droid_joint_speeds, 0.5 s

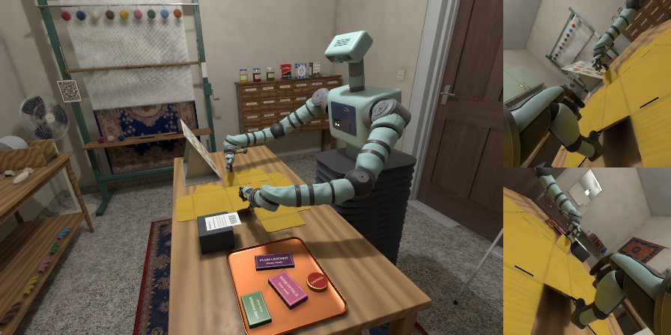R joints 49 35 -22 60 127 -72 -56, 619 -162 63, 17 47 -86, 30 81 51, 31, tips 11 10 91, 13 70 92, 5 36 63. L joints 51 38 -30 60 133 -66 -59, 617 152 62, 17 -47 -86, -29 81 -51, 30, tips 11 -10 90, 13 -70 91, 5 -37 62. Torso joints 212. Base. Camera 788 999 576, -22 -90 -39, -96 26 -6

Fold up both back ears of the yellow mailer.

[0.01, 0.08, 0.00, -0.14, 0.01, -0.16, -0.04, 0.62, -0.003, -0.004, 0.003, 0.000, 0.000, 0.000, 0.000, 0.000, 0.000, 0.01, 0.08, -0.01, -0.12, 0.00, -0.17, 0.01, 0.63, -0.003, 0.007, 0.003, 0.000, 0.000, 0.000, 0.000, 0.000, 0.000, 0.000, 0.000, 0.000, 0.000]
